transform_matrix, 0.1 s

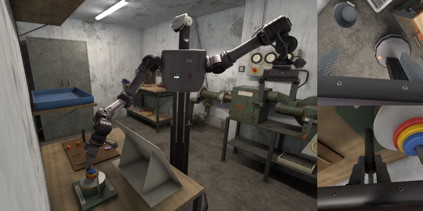R 556 -462 924, 10 -41 -91, 97 25 0, 17. L 499 376 1266, 0 0 -100, 0 -100 0, 110. Base. Camera 1223 -33 1410, -96 -11 -25, -12 99 0
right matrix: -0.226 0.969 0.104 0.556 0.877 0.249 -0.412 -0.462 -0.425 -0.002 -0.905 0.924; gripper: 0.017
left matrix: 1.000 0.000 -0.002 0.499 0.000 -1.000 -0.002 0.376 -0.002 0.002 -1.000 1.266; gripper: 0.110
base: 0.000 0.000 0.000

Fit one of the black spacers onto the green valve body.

right matrix: -0.227 0.968 0.102 0.556 0.878 0.249 -0.408 -0.462 -0.421 -0.003 -0.907 0.923; gripper: 0.030
left matrix: 1.000 0.000 -0.001 0.500 0.000 -1.000 -0.002 0.376 -0.001 0.002 -1.000 1.266
